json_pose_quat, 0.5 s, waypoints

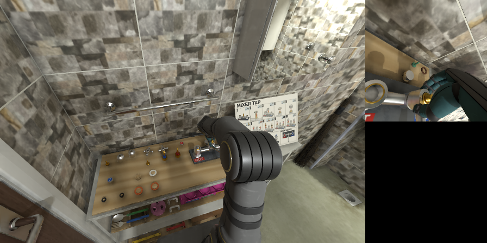R 486 -151 103, -15 -14 -98, 82 -57 -4, 25, tips 12 20 104, 19 58 105, 5 59 105. Camera 22 136 668, 75 -21 -63, -27 -96 0
{"arm": {"position": [0.486, -0.151, 0.103], "rotation": [0.026, 0.880, 0.465, -0.097], "gripper": 0.025, "thumb": [0.012, 0.020, 0.104], "index": [0.019, 0.058, 0.105], "middle": [0.005, 0.059, 0.105]}}

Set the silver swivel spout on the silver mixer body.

{"arm": {"position": [0.486, -0.151, 0.107], "gripper": 0.032, "thumb": [0.013, 0.016, 0.105], "index": [0.019, 0.062, 0.106], "middle": [0.005, 0.063, 0.106]}}
